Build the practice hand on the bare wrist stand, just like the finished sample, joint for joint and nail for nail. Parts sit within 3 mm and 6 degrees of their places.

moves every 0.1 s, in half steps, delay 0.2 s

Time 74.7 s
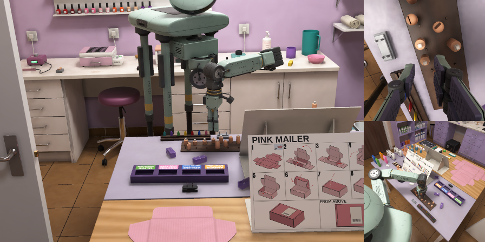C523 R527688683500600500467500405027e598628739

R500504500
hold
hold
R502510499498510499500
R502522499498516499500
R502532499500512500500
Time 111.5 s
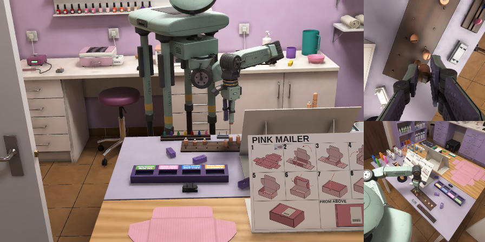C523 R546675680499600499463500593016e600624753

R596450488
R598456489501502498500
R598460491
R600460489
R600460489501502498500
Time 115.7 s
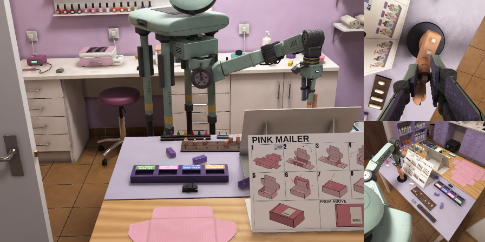C523 R624654672500600500467500594016e601625753

hold
hold
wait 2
R500486500
R498470499
R494462500
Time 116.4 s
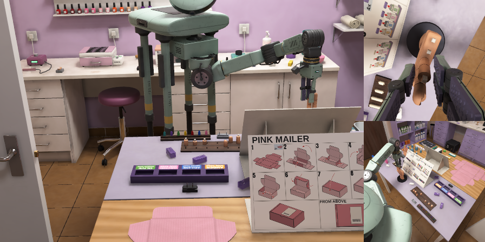C523 R624654672500600500467500594026e601625753

R487464503
R468484504
R445508506
R425526509500498500500
R412536512
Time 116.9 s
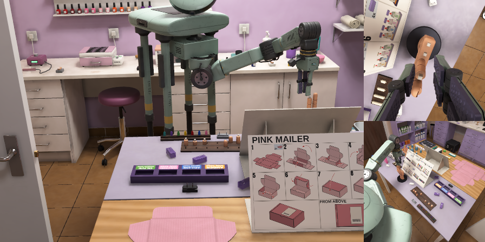C523 R619647672500600500467500594026e599621752

R404542512
R404542512
R402544511501498502500
R404542512
R404544510
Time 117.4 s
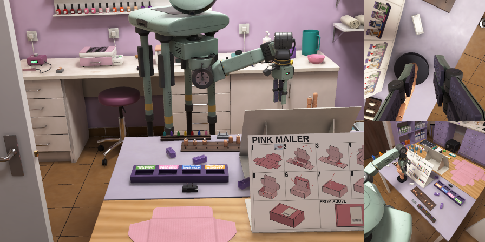C523 R594657676501600500466501594026e602625760

R402546511
R406546510499498502500
R406546510
R406550510
R406554510
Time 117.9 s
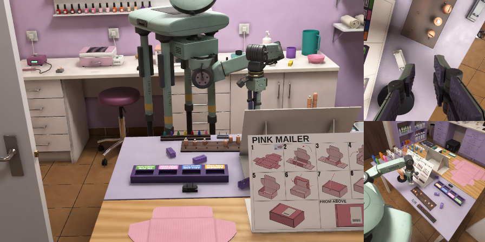C523 R568669679501600500464501593026e602627760

R417554509
R427554510501498502500
R451548506
R470542503499500502500
R487530501
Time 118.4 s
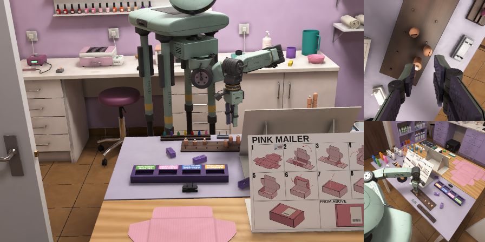C523 R545684682501600501464500593026e602629752

R498518501
R500508500
hold
hold
R500500500
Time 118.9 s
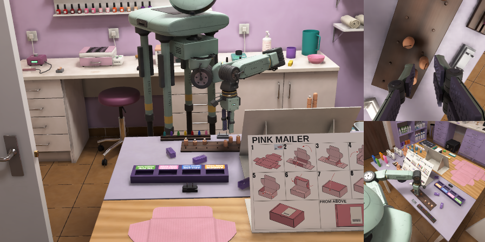C523 R543690682500600500464500593026e602631750

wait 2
R502512501500502500500
R502524501500504500500
R502530499
R502534501500502500500
R500536500
R500532500
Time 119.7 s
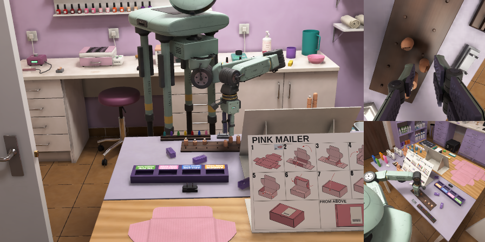C523 R543694682500600500465500594026e603634750

R500524500
R500514500
R500506500
R500502500
hold
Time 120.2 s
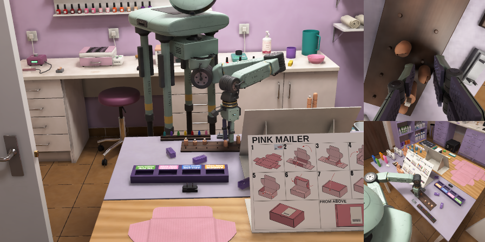C523 R543702682500600500466500594026e603637749

hold
R500500500500500500473
hold
hold
hold
hold
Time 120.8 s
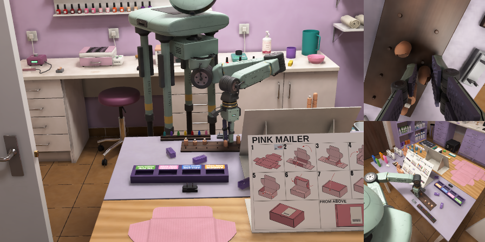C523 R543702682500600500466500594018e603637749

hold
hold
hold
hold
hold
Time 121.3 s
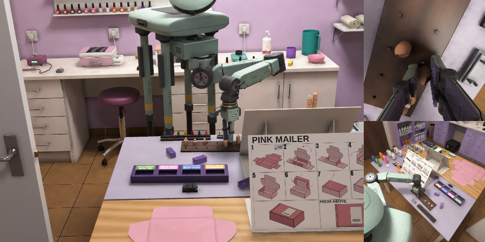C523 R543702682500600500466500594017e603637749

R500486500
R502470501
R506450500
R517434498
R536424495
R553418493
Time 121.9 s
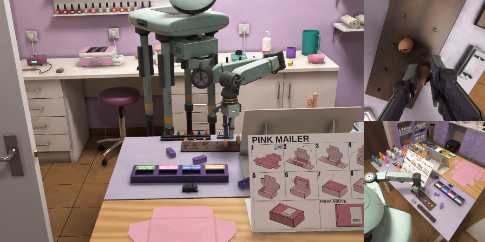C523 R544696682500600500466500594017e603634750

R564422492
R570426492
R575430491
R579436490
R584442489
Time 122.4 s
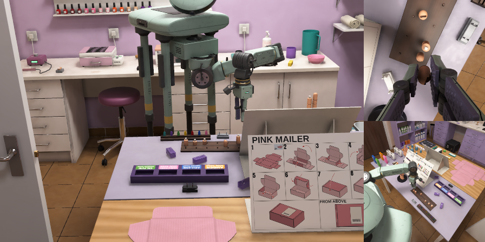C523 R558674680500600500466500594017e602628758

R587444490
R587446490
R587448490
R590448489
R590448489
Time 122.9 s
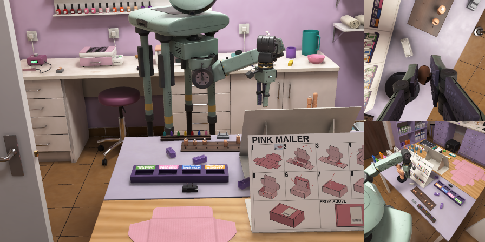C523 R581658677499600500466500594017e601624761

R588450488
R588450488
R588450488
R584452489499502498500
R573458490e477470463
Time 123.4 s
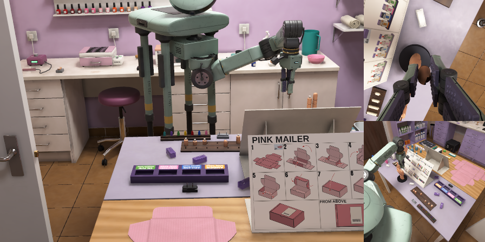C523 R606643674499600500466499594017e599619756

R560470493e477470469
R539492494e488486482
R522510495
R509518498
R502516499
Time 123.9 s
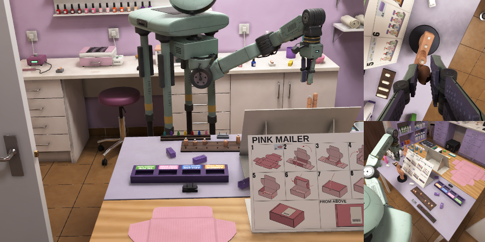C523 R623634672499600500467500594017e594613747

hold
R500504500
hold
hold
hold
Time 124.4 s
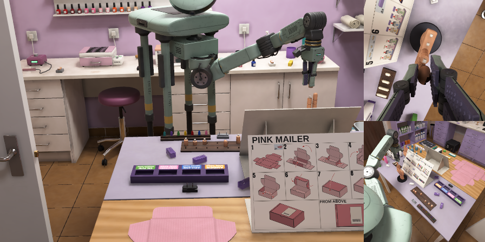C523 R624637672500600500467500594017e595615748

R498508499
R498516499
R500522500
R500526500
R500526500
R500522500
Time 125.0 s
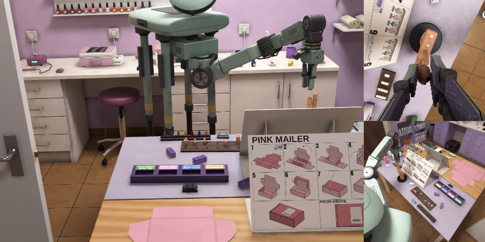C523 R624640672500600500467500594017e596616749

R500518500
R500514500
R500512500
R500512500
R500510500
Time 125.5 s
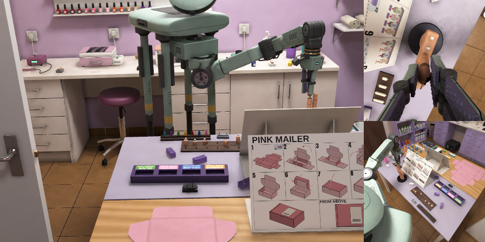C523 R624646672500600500467500594017e598619751

R500508500
R500506500
R500504500
hold
hold
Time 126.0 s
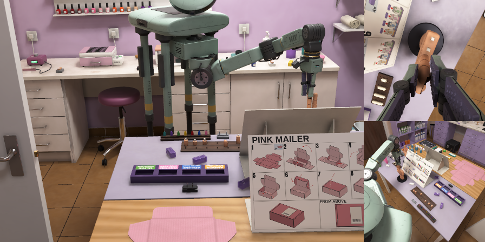C523 R624649672500600500467500594017e598620752

hold
R500500500500500500510
hold
hold
hold
hold
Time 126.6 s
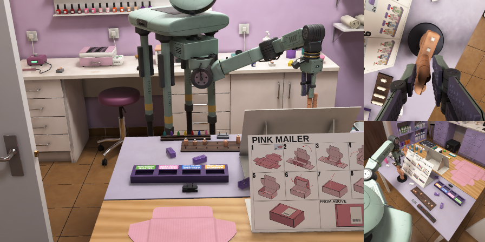C523 R624649672500600500467500594026e598620752

hold
R500486500
R500472500
R498458499
R492458500
R475476502
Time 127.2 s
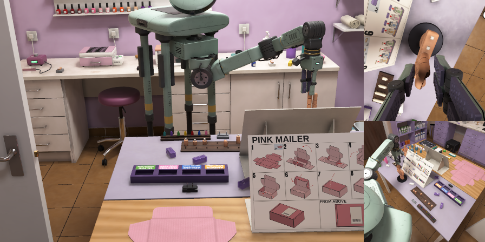C523 R624646672500600500467500594027e598619751

R457502505
R440526507
R424542507
R415550509502502501500
R413552510
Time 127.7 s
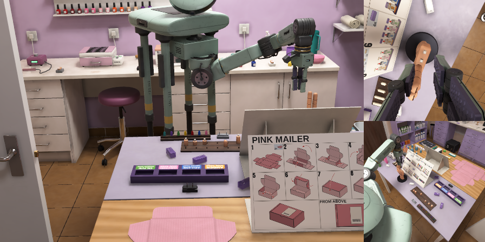C523 R613644673500600499467501594027e597617754

R411554508499502502500
R411554508
R411556510501502502500
R413554510
R413556508
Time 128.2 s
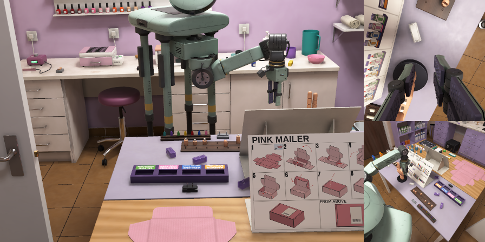C523 R588659675501600500468501595027e600621761

R413558508499502502500
R413558508
R417558507499502502500
R422560506
R430560506501502502500
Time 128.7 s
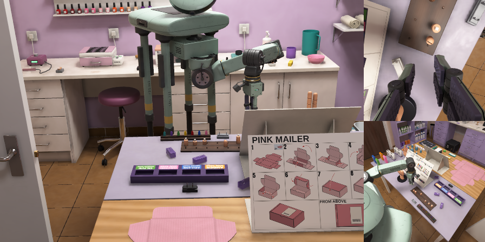C523 R565674678501600500470500595027e602625760

R451552506
R474540504
R491528502
R498516499
R500508500
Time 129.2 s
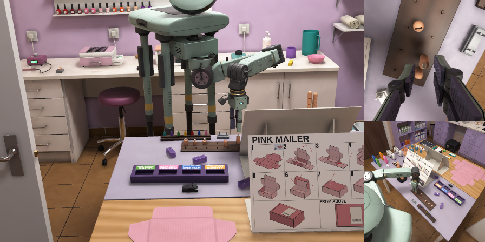C523 R551688679500600501471500596027e602629754

R500504500
hold
hold
hold
R500510500
R502524499
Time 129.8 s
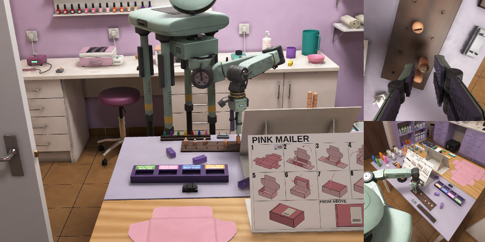C523 R551690679500600500471500596027e602630753

R502532499
R500532500
R500524500
R500516500
hold
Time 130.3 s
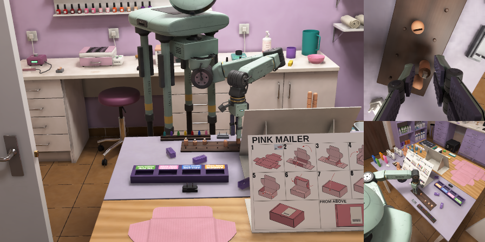C523 R551696679500600500471499596027e603633753

R500502500
R500502500
hold
hold
hold
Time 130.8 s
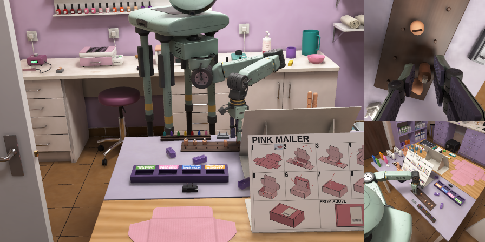C523 R551699679500600500471500596027e603634753

R500500500500502500473
hold
hold
hold
hold
hold
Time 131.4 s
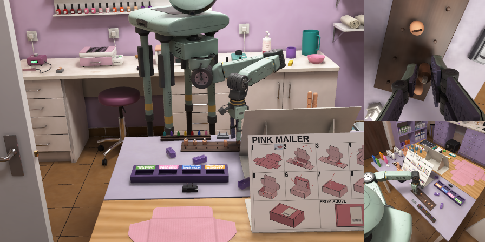C523 R551699679500600500472499596018e603634753

hold
hold
hold
hold
R500484500
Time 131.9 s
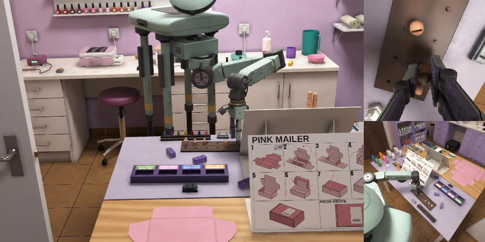C523 R551699679500600500472500596016e603634753

R502468501
R513448499500498500500
R528434497
R545424495
R557420494
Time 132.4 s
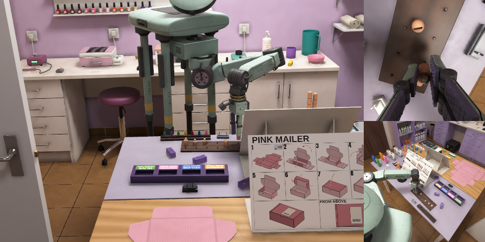C523 R552692679500600500471500596016e603631754

R566418495500498500500
R570424494
R577432491
R583442491501498498500
R591446491
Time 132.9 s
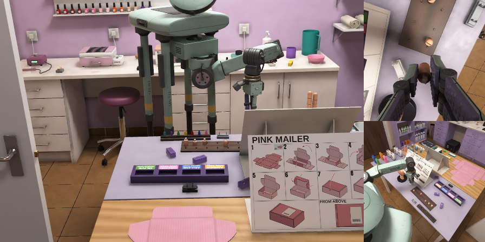C523 R568670677499600500470500595016e601624760

R591454491
R594458490
R596458488501498498500
R596458488
R592460489
